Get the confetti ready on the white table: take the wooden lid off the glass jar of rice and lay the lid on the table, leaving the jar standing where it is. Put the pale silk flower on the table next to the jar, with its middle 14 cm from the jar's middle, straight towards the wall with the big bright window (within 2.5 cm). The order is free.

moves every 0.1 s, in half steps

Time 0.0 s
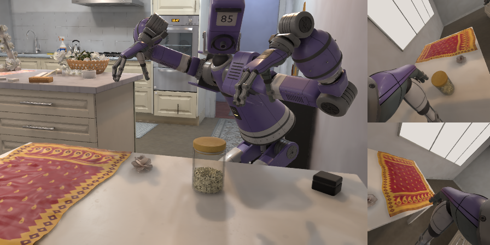C515 R454533551500600500410500457096t515488623i521606624m504606625r487607622e455508631 L551536464500600501591500542096t515512623i521394624m504394625r487393622e621539495

hold
R504504492496500498500 L497500499
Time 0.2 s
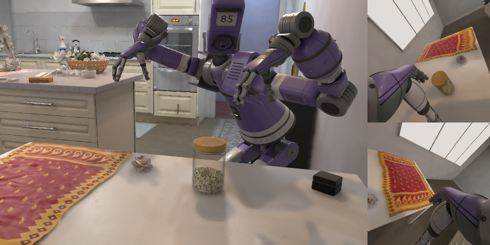C515 R454533551500600500410500457096t515488623i521606624m504606625r487607622e455508631 L551536464500600501591500542096t515512623i521394624m504394625r487393622e621539495

R512512482491498494500 L494502499
R521520466485494489500 L489504498
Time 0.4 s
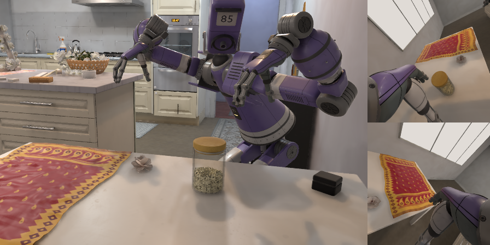C515 R456535549503600496410501456096t515488623i521606624m504606625r487607622e455509631 L550536464500600501591500542096t515512623i521394624m504394625r487393622e621539495

R529528451479492483500 L483506497
R535536442474492479500 L478508496
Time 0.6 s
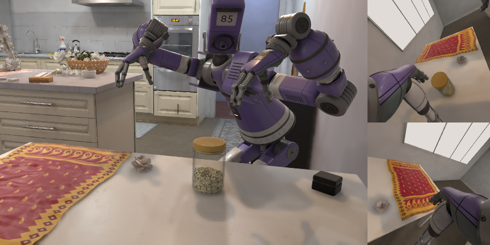C515 R459538543510599488412503453096t515488623i521606624m504606625r487607622e454512629 L548537463500600501591500542096t515512623i521394624m504394625r487393622e620538494

R537538441472492480500 L473510497
R537538441471492479500 L468510495
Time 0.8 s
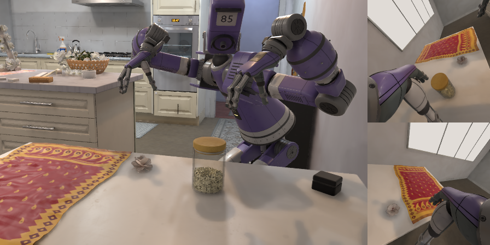C515 R464542536517596478413504450096t515488623i521606624m504606625r487607622e453517627 L545538463500600501591500543096t515512623i521394624m504394625r487393622e619538493

R537538438471492479500 L465512495
R536536439471492479500 L464514493
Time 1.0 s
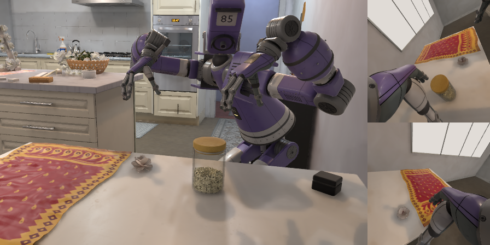C515 R468546529525592469415506447096t515488623i521606624m504606625r487607622e452523626 L541539462500600501591500542096t515512623i521394624m504394625r487393622e618537492

R537538438471492479500 L463514492
R537538441472492480500 L464514493
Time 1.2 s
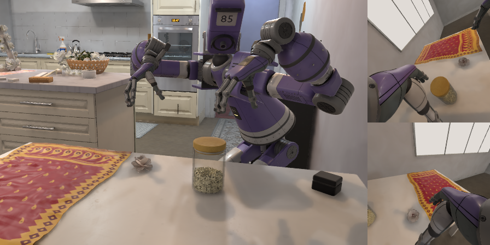C515 R472549522533586461417506444096t515488623i521606624m504606625r487607622e452529624 L537541461500600501591500542096t515512623i521394624m504394625r487393622e616537491

R538540440471492479500 L462514494
R536540439471492479500 L462514494498500501500
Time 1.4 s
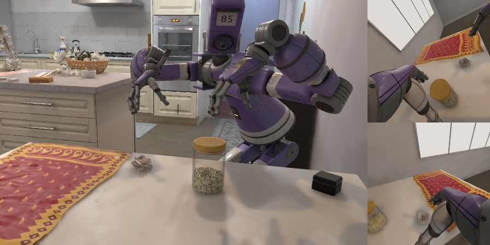C515 R476553515541578453420507441096t515488623i521606624m504606625r487607622e452536621 L533542461500600501590500543096t515512623i521394624m504394625r487393622e614536489

R536540439471492479500 L462514494
R536538439472494480500 L464518493
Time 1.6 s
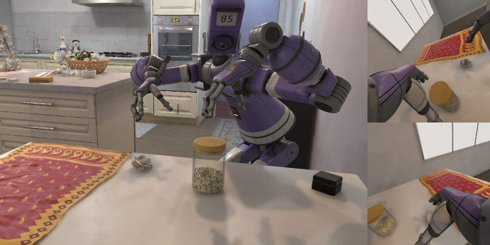C515 R480557509548570447422507438096t515488623i521606624m504606625r487607622e454543619 L529544460500600500591500543096t515512623i521394624m504394625r487393622e612535488

R539540437471494479500 L465520492
R537540438471492479500 L469520494
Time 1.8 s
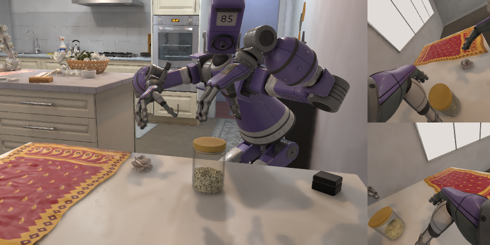C515 R485561502554560442424506435096t515488623i521606624m504606625r487607622e456551616 L526546459500600500590500543096t515512623i521394624m504394625r487393622e610534487

R537542438471492479500 L472518495
R539542437470492482500 L478518496
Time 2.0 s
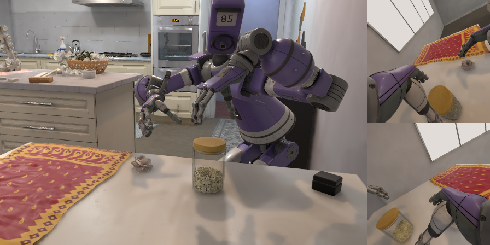C515 R489564495560550438426505432096t515488623i521606624m504606625r487607622e459558613 L523548459500600500590500543096t515512623i521394624m504394625r487393622e609534486

R541542436472492480500 L483518497
R542540437471494479500 L489516498
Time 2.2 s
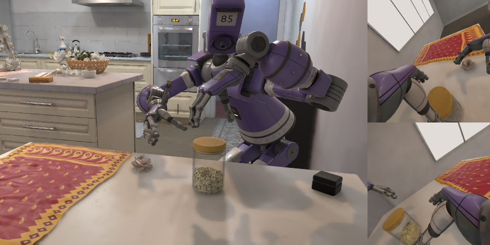C515 R493568488566539435429503430096t515488623i521606624m504606625r487607622e464565610 L521550459500600500590500543096t515512623i521394624m504394625r487393622e608534486

R542536437471494479500 L492512498
R548536435480496485500e548528450 L496510501
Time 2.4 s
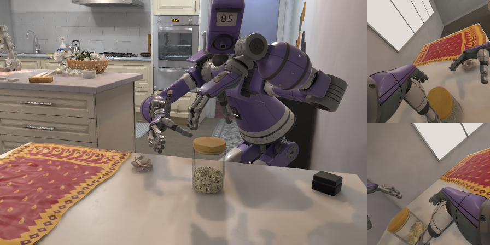C515 R498572482570527434431501428096t515488623i521606624m504606625r487607622e469571606 L521551459500600500590500543096t515512623i521394624m504394625r487393622e608534486

R556536430491498494500e545500438 L497508499
R555528438e543492439 L500508500
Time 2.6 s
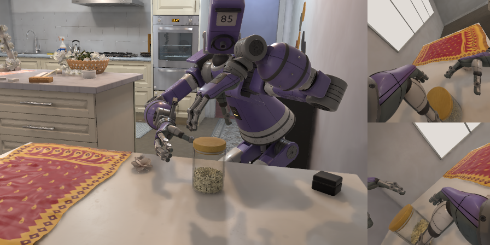C515 R504575474571525434432500427096t515488623i521606624m504606625r487607622e474571599 L520552459500600500590500543096t515512623i521394624m504394625r487393622e608534486

R543518453e539498454 L500506500
R525512473
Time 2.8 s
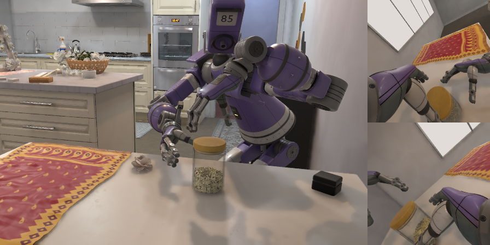C515 R508577470571525434431500427096t515488623i521606624m504606625r487607622e478571594 L520552459500600500590500543096t515512623i521394624m504394625r487393622e609534486

R515508483 L500502500
hold
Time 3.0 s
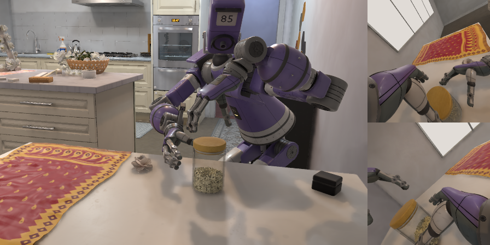C515 R509577469570525433431500427096t515488623i521606624m504606625r487607622e480571592 L520553459500600500590500543096t515512623i521394624m504394625r487393622e609534486

R503500498
R500500500
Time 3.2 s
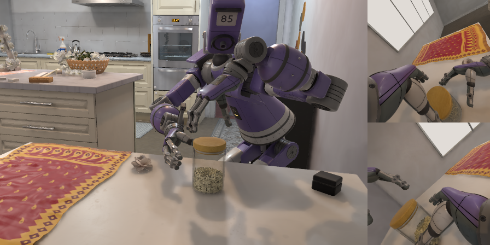C515 R510577469570525433431500428096t515488623i521606624m504606625r487607622e480571592 L520553459500600500590500543096t515512623i521394624m504394625r487393622e609534486

hold
hold
R507502493 L500510500
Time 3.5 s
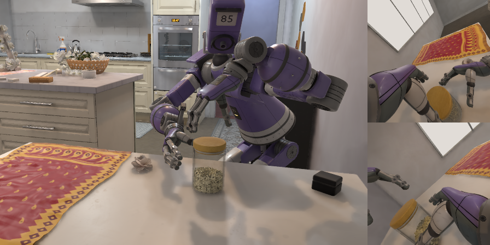C515 R510577469570525433431500428096t515488623i521606624m504606625r487607622e480571592 L521553459500600500590500543096t515512623i521394624m504394625r487393622e609534486

R519506482 L500524500
R531510471 L500536500
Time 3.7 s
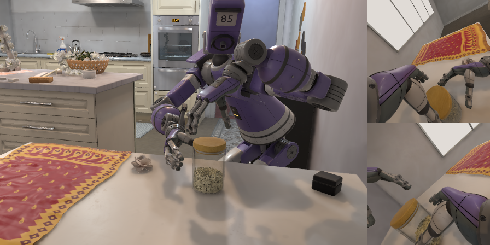C515 R511578467570525433431500427096t515488623i521606624m504606625r487607622e482571590 L520555459500600500590500543096t515512623i521394624m504394625r487393622e609534486

R537512465 L500542500
R535512466 L500540500
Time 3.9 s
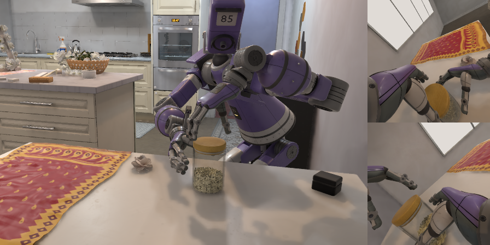C515 R515579463570525433431500427096t515488623i521606624m504606625r487607622e486571587 L520559459500600500590500543096t515512623i521394624m504394625r487393622e611535487

R531510471 L500534500
R521508481 L500522500e507496503
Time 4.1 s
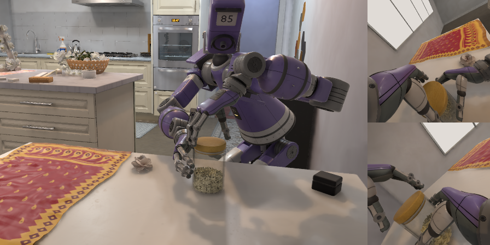C515 R518580460570525433431500427096t515488623i521606624m504606625r487607622e490571584 L520563459500600500590500543096t515512623i521394624m504394625r487393622e611536488

L500510500e503496501
Le502498499
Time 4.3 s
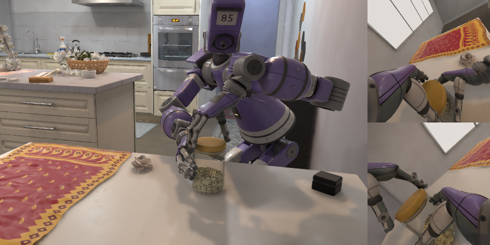C515 R520581459570525433431500427096t515488623i521606624m504606625r487607622e492570583 L520564458500600500590500543096t515512623i521394624m504394625r487393622e612535488

hold
R500498500
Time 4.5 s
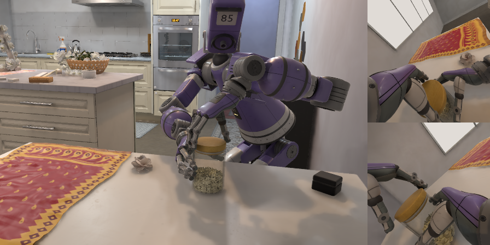C515 R520581459570525433431500428096t515488623i521606624m504606625r487607622e492570583 L520564459500600500590500543096t515512623i521394624m504394625r487393622e612535488

hold
Rt500503501i500497501m500497500r500497500 Lt500497501i500503501m500503500r500503500
Rt500505501i500495501m500495500r500495500 Lt500496501i500505501m500505500r500505500
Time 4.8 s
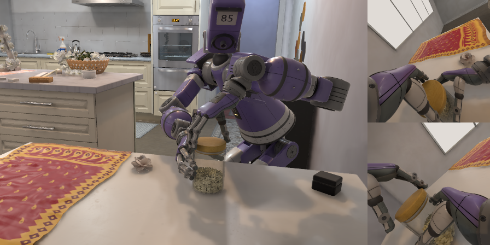C515 R520581459570525433431500428096t515489623i521604625m504605625r488605622e492570583 L520564459500600500590500543096t515511623i521396625m504395625r487395622e612535488

Rm500495500r500495500 Lt500495501m500505500r500505500
Rt500505501i500494500m500495500r500495500 Lt500496501i500506500m500505500r500505500
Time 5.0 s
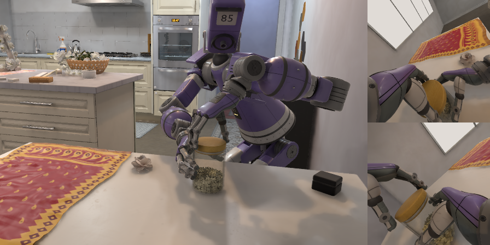C515 R520581459570525433431500428093t515493624i521601625m504602625r488602622e492570583 L520564459500600500590500543093t515507624i521400625m504399625r488398622e612535488

Rt500506500i500495500m500495500r500495500 Lt500494500i500505500m500505500r500505500
Ri500499500m500495500r500495500 Li500505500m500505500r500505500
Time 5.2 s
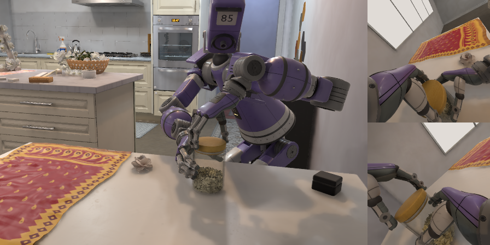C515 R519581459570525433431500428087t515496625i521598625m504599625r488598622e492570583 L520564459500600500590500543087t515505624i521403625m504402625r488401622e612535488

Rt500504500i500501500m500495500r500495500 Lt500498500i500505500m500505500r500505500
Rt500501500i500497500m500499500r500494500 Lt500501500i500500501m500505500r500505500
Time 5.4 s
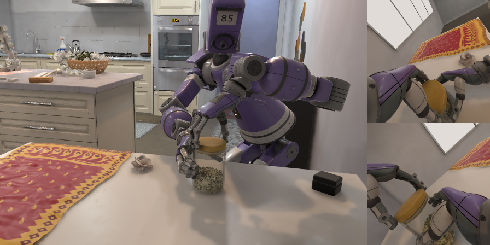C515 R520581459570525433431500428087t515497624i521599625m504597625r488596621e492570583 L520564459500600500590500543086t516506624i521405625m504404625r488404622e612535488

Rt500514502i500489501m500497500r500498500 L500498500t499491501i500504500m500501500r500505500
Rt501528501i500483501m500493500r500497500 Lt500476502i500510501m500503500r500504500
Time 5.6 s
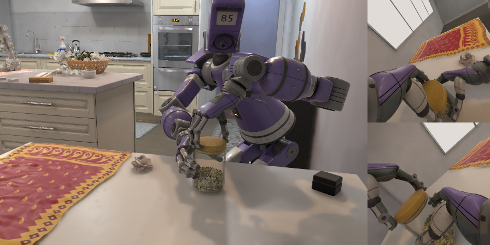C515 R520581459570525433431500428084t515497624i521596625m504597625r487596621e492570583 L520564459500600500590500543085t515505624i521405626m504404625r488408622e612535488

Rt501536499i499482501m500491500r500496500 Lt500464500i499518500m500507500
Rt501534499i499481501m500491500r500495501 Lt501464499i499519501m500510500
Rt501535498i499480501m500489500r500494501 L500496500t502465499i499520501r500505500
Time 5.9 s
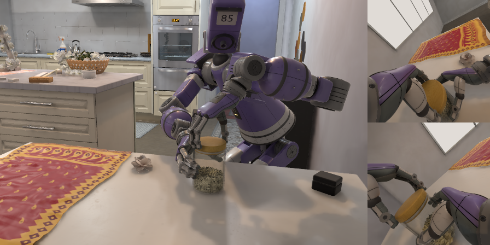C515 R520581459570525433431500428082t515499625i521596625m504597625r487596621e492570583 L521564459500600500590500543083t515502625i521405625m504404625r488408621e612535488

Rt501534498i500480501 L499484498
Rr501495500 L499468498m500511500
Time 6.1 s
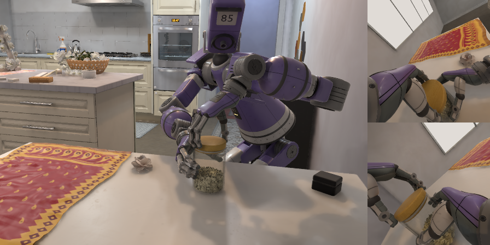C515 R520581459570525433431500427082t515499625i521596625m504596625r487595622e492570583 L520563459500600500590500543082t515502625i521405625m504404625r487409621e612535488

L498452501r500505500
L500446500
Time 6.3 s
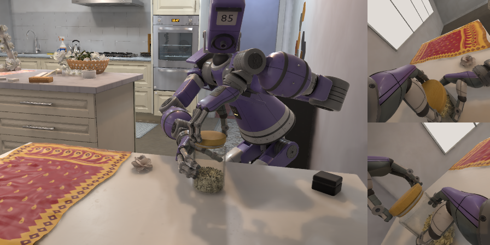C515 R520581459570525433431500428082t515499625i521595625m504596625r488595621e492570583 L520558459500600500590500543082t516502625i521405625m504404625r487409621e610535487

L500464500
L500488500
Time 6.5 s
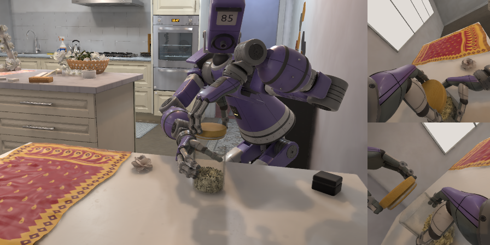C515 R520581459570525433431500428082t515499625i521595625m504596625r488595621e492571583 L520554459500600500590500543082t516502625i521405625m503404625r487409621e609534486

hold
L500500500
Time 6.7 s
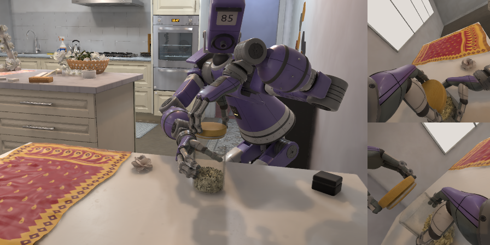C515 R520581459570525433431500428082t515499625i521595625m504596625r488595621e492571583 L520554459500600500590500543082t516502625i521405625m503404625r487409621e609534486

Rt501525500i500487501m500493500r500496500 L497500499
Rt500507501i500496501m500498500r500499500 L487502499500504500500
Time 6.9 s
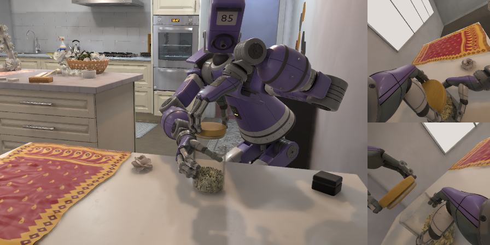C515 R520581459570525433431500428083t515498624i521595625m504596625r488595621e492571583 L520554459500600500591500543082t516502625i521405625m503404625r487409621e609534486

Rt500499500i500501500m500501500r500501500 L473502499500510500500t500466499i500521501r501504500
Rt500499500i500502500m500502500r500502500 L454502500500516500500
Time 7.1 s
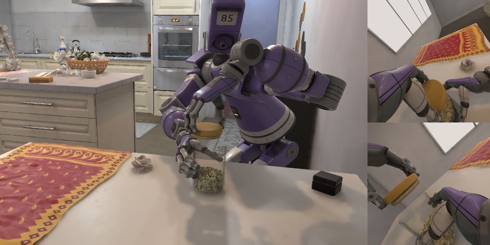C515 R520581459570525433431500428086t515496624i521596625m504597625r487596621e492571583 L517554458500600500592500538082t516502625i521405626m504404625r487409621e607533485

Rt500499500i500502500m500502500r500503500 L440504500500522500500
Rt500499500i500502500m500503500r500503500 L432504500500524500500
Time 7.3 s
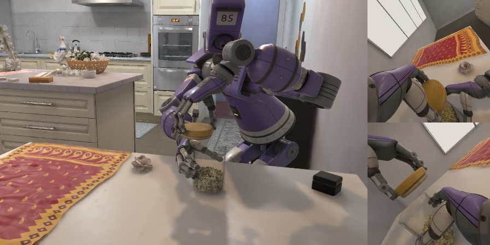C515 R520581459570525433431500428088t515495624i521598625m504598625r487598621e492570583 L510554458500600500595500530082t516502625i521405626m504404625r487409621e602532482

R497500502t500495500i500504500m500506500r500507500 L430504500500526500500
R486494515t500495499i500504500 L427504499500526500500e435488477
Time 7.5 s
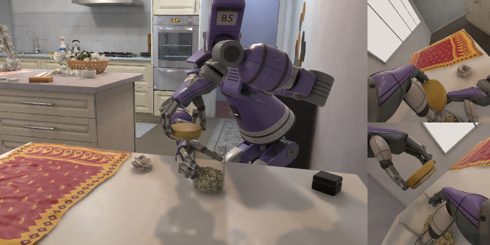C515 R519580460570525433431500428094t515492624i521601625m504602625r487602621e492570583 L502555458500600500598500521082t516502625i521405626m504404625r487409621e596530480

R470490530i500504500 L427504499498526501500e435492479
R453484552t500499500e436502549 L425506501498526501500e430494483
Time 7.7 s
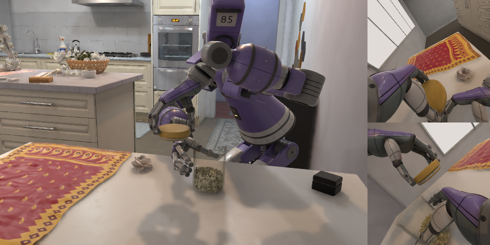C515 R515579463570525433431500428096t515490623i521603625m504604625r487604621e488572586 L494555458500600500599500511082t516502625i521405626m504404625r487409621e588529478

R446476569e423492565 L428508501500526500500
R446476583e424494577 L432524500500524500500t499466499m501510500
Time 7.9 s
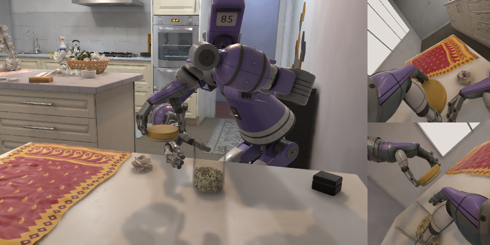C515 R509576471570525433431500428096t515490624i521603625m504604625r487604621e480572592 L487556458500600500600500502082t516502625i521405626m504404625r487409621e581528476

R450478590502498503500e431500584 L440538500498522501500
R458478594503498505500 L457556501
